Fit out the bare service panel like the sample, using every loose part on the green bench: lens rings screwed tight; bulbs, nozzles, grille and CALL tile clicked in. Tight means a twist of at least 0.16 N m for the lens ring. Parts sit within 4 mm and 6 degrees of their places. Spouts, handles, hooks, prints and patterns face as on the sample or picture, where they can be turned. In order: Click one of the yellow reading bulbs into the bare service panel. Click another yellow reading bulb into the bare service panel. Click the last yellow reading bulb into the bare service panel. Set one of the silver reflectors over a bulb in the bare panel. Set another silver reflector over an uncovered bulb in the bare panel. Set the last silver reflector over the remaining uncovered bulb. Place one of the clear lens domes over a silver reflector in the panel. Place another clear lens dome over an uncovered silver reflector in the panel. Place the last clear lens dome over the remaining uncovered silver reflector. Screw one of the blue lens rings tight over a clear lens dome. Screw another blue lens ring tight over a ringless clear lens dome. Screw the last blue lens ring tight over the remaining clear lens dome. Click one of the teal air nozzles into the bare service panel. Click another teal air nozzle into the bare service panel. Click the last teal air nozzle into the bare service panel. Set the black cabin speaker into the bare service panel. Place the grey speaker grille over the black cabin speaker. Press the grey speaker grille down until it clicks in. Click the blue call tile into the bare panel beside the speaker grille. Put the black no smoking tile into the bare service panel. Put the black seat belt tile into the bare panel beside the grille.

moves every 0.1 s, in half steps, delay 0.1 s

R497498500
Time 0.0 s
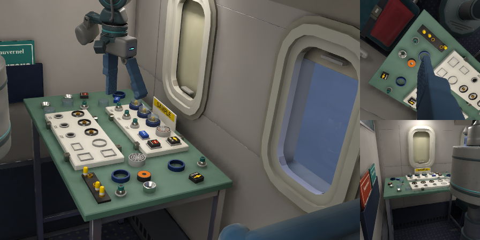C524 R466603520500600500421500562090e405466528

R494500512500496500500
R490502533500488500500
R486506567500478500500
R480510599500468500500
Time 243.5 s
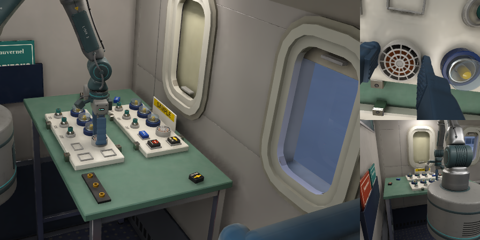C524 R444677599500600500466500594056e403529585

R497518501500498500500
R497520501
R497520501
hold
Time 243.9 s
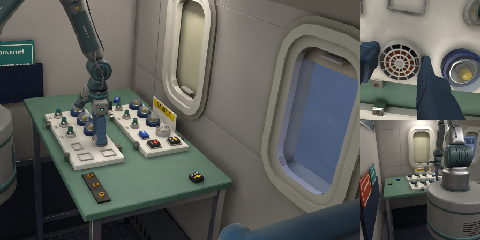C524 R444678599501600498466502594056e403529586

hold
hold
R496510500
R496504500
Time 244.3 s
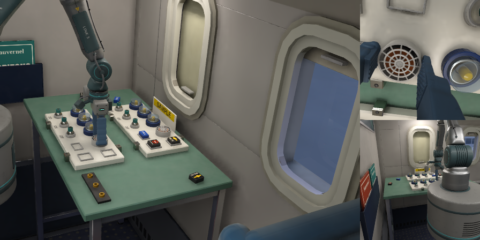C524 R444678599501600498466502594056e403529586

R496500500504500501500
R496500500
hold
R496500499
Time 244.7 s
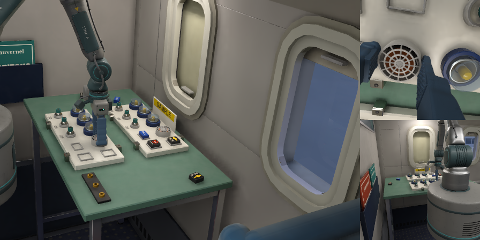C524 R444678599501600500466500594056e403529585

hold
hold
R498498499500500500510
R497498501500500500509
R497496503
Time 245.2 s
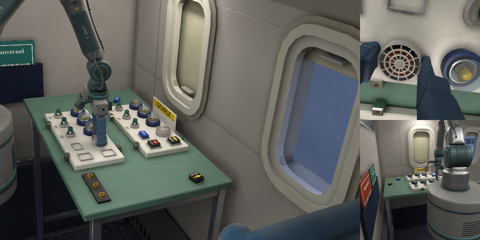C524 R444678599501600500465500594058e403529585

R497496503
hold
R497498501
hold
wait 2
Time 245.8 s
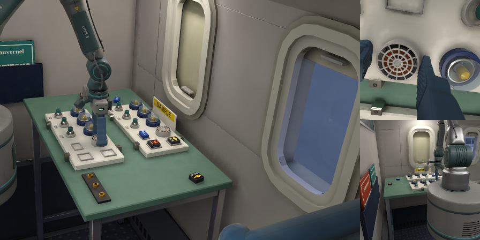C524 R444678600500600500466500594065e402529585

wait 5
R499498497
hold
hold
hold
R497478501
R499462497500500500460
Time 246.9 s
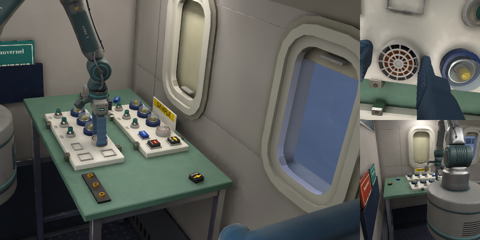C524 R444678599500600500466500594065e402528585

R504456482500500500460
R511470466500500500460
R516490457500500500465
R515508461
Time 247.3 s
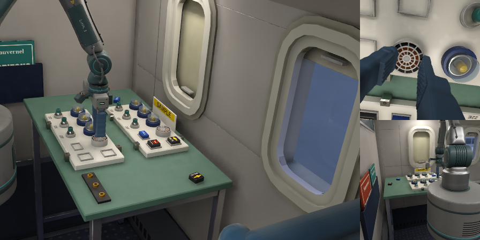C524 R445671595500600500465500594020e398525580

R507516475
R502516490
R496514499
R496516500
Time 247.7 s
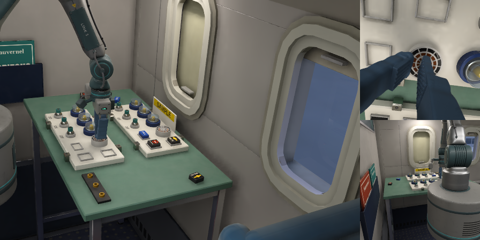C524 R447674591500600500465500594011e401527579

R497516501
R497520501
hold
R497520501
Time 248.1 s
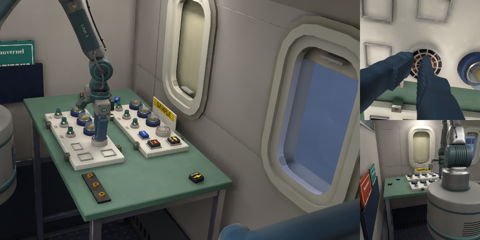C524 R447674591501600500465500594011e402527579

hold
hold
R496512500
R496504500
R496494500
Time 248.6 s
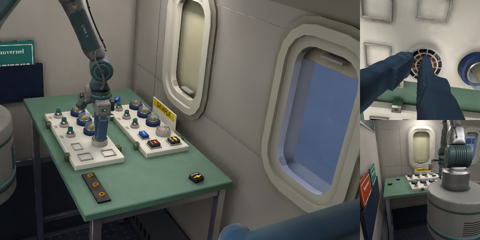C524 R447674591500600500465500594011e402527579

R496488500
R496486500
hold
hold
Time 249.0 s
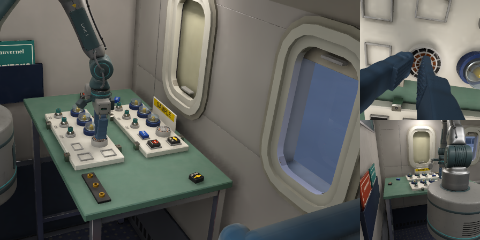C524 R447673591500600500465500594011e400526579

hold
R500484513500492500540
R500470530499480502500
R498468559497456501500
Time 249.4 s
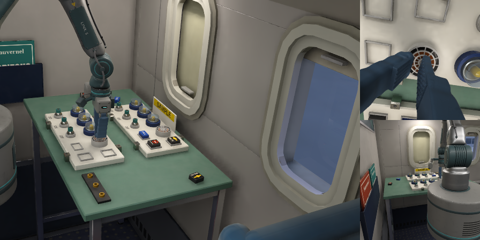C524 R447670593500600500460500592028e398525580

R497476586497438501500
R498486604497426501500
R498494606496422502500
R498498605497422503500
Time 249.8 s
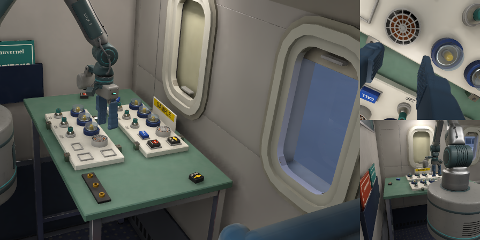C524 R447667612500600497422502563051e396526590

R498498605497422503500
R499496606498424504500
R498498606497424503500
R500498604497424505500
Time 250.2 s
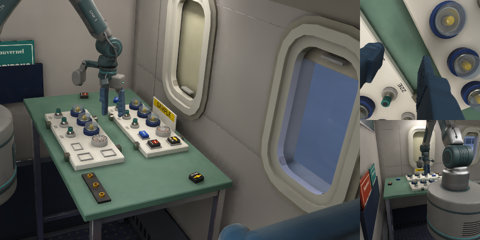C524 R447667633500600494401501514051e396530602

R499498603497422507500
R499498606498422506500
R498498605499422508500
R500498604498424508500
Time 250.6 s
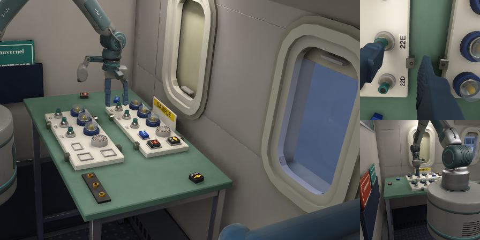C524 R446667655500600491408496461051e396537613

R500498605497424507500
R500498605498424508500
R499498604498424509500
R500500602498424510500
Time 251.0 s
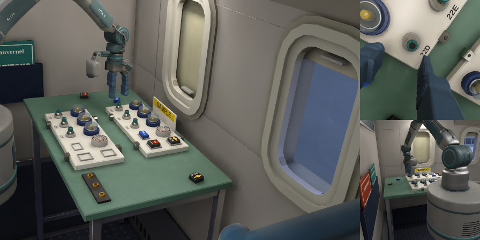C524 R446667676499599487441489420051e396547626

R499506602499424508500
R500522598498426510500
R499538588499434509500
R499548558499456506500
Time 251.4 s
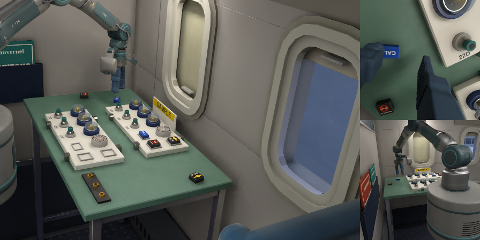C524 R446671696499599484488484402051e397563638

R499546526502480502500
R500528502
hold
R500498496
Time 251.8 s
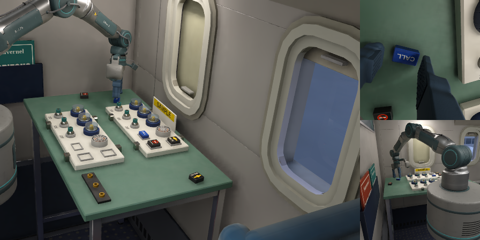C524 R446678700500599485497485401051e398569641

hold
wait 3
R500496496
hold
R502496496
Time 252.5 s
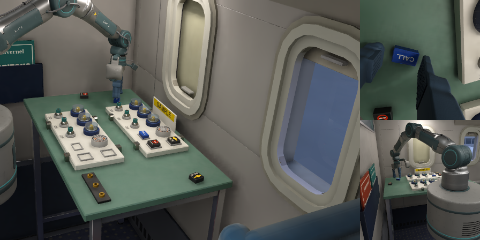C524 R446678699500599485497485401051e398568640

hold
hold
hold
R496502496
R496508496
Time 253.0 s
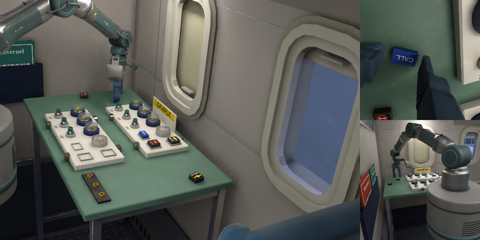C524 R446678699500599485497485401051e398568640

R496516496
R498518498500500500494
R500516500
R500512502
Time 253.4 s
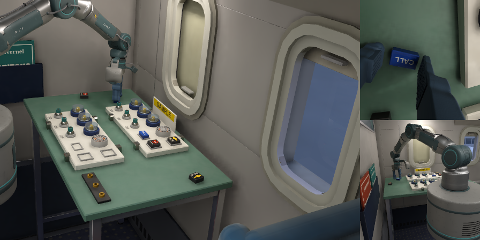C524 R446682699500599485497485401047e398571641

hold
hold
hold
R498498498500500500490
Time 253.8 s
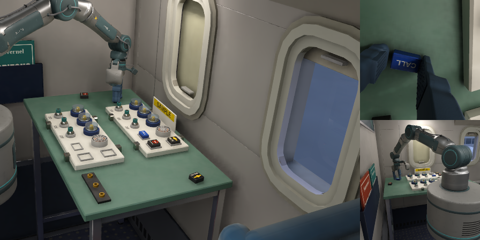C524 R446683700500599485497485401045e398572642

hold
hold
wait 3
R500476498
R500452494502504500500
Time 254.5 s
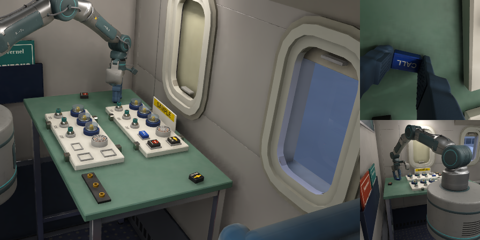C524 R446683700500599485497485401039e398571642

R495424472502516498500
R490418444502534498500
R484432413502556496500
R481458392501570496500
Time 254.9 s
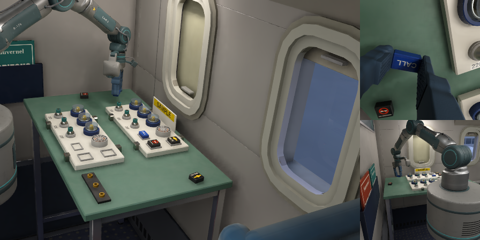C524 R445669693499599487481487403039e396555633

R478482380501578496500
R477490378502578495500
R477494378500580496500
R478492379500578497500
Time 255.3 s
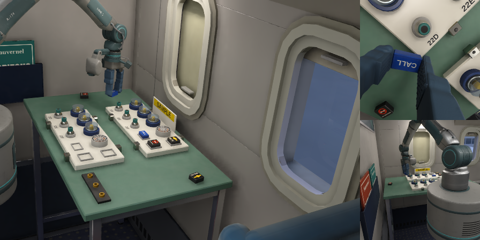C524 R441666670497599490434491426039e394540619

R478492380499578499500
R478492379498578499500
R477492380498580499500
R478492380498580499500
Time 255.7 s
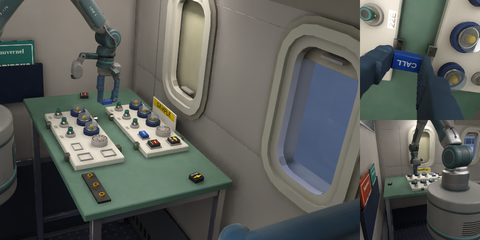C524 R437665646493600493405492471039e392530606

R478494380498578500500
R478494380498578502500
R478494381496578502500
R477492380496578503500
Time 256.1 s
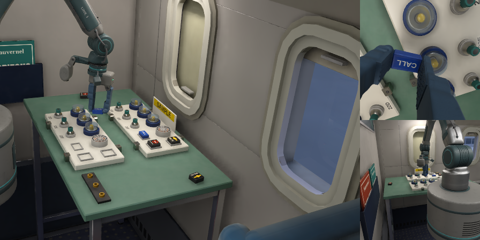C524 R433664622490600498404491526039e390523592

R477494381494578502500
R477500382495578503500
R479516388493574505500
R482534400494566505500
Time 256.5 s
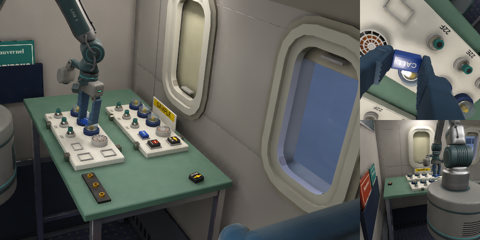C524 R429664599488599501432491572039e389520579

R487548434495544503500
R492548468497520501500
R497532494
hold
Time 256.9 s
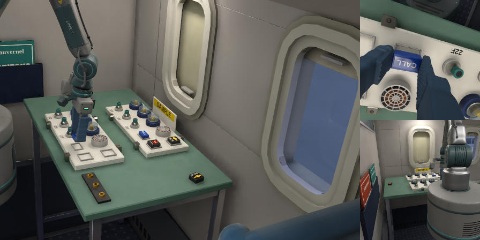C524 R427673587486599503454491588039e397524576

hold
hold
hold
hold
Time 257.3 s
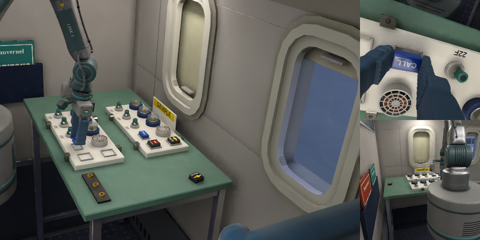C524 R427674587487599503453491588039e397524577

hold
R498498504
hold
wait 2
R497504496500502500490
